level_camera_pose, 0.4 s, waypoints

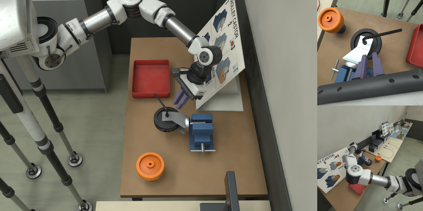R 45 1009 732, -46 85 -25, -48 0 88, 13. Camera 1150, -2 81 58, 100 3 0
R511752433454585475452500588013

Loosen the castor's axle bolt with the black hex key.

R505752443480597489452500588014
